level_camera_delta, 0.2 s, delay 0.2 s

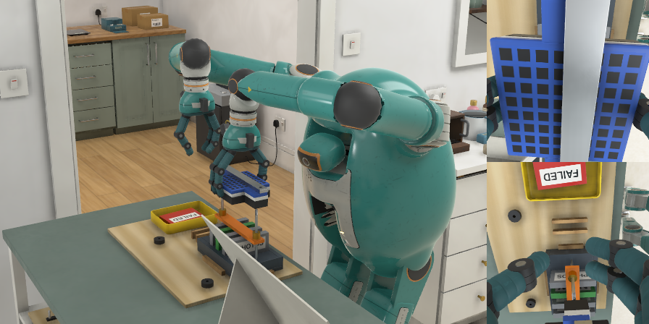R -113 557 1739, 1 100 0, 86 -1 51, 30, tips 0 -24 145, 12 23 146, -12 23 146. L -12 597 1578, -5 100 -2, 87 6 50, 95, tips 0 58 146, 12 -54 147, -12 -54 147. Base. Camera 797, 0 32 95, 100 0 0

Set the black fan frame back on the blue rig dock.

R500500500500500500501t500500500i500500500m500500500 L498500503500500500485t500487501i500509500m500510501
